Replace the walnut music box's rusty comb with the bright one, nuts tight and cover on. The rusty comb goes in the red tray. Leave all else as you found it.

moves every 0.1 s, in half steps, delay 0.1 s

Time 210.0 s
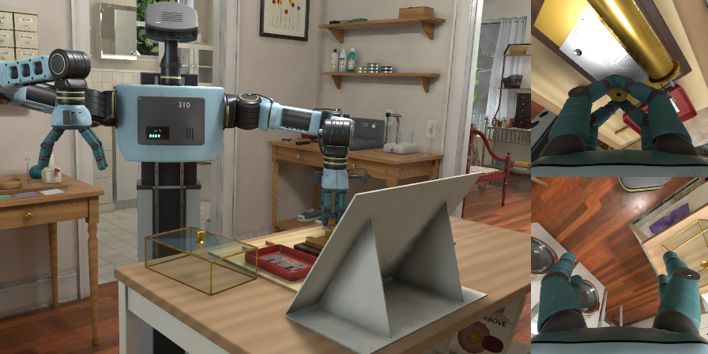C510 R397546546500600500599500515112t519434631i519566631m481566631r481434631e333504588 L551582573500600500491500400000t519500627i519493632m481497630r481504631e558528649

L500500502498642500500r500455452
L500500502498644500500
L500500502498644500500
L500500502500644498500
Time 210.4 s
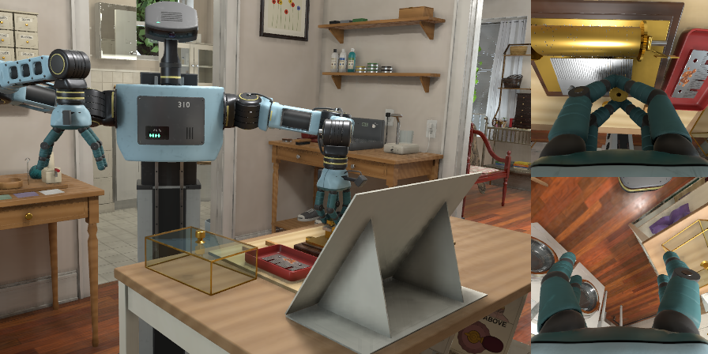C510 R397546546500600500599500515112t519434631i519566631m481566631r481434631e333504588 L551582573500600500423500436000t519500627i519493632m481497631r481505631e558528649

L500500502500644498500
L500500500500644498500e501492494
L500500500500644500500
L502498500500644500500
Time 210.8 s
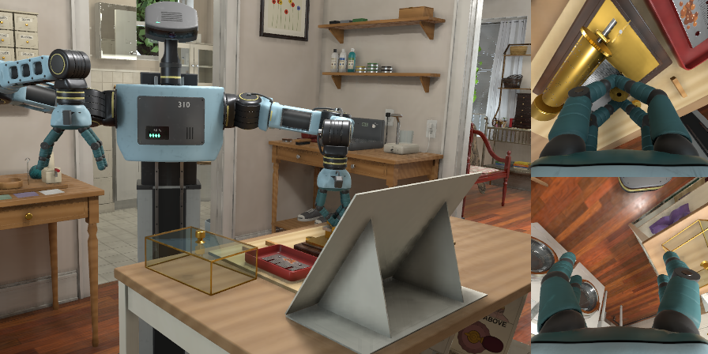C510 R397546546500600500599500515112t519434631i519566631m481566631r481434631e333504587 L551582573500600500401500511000t519500627i519493632m481497631r481505631e558528649

L502498500500644500500
L500498500500644500500
L498498500500644500500
L498498502500636500500
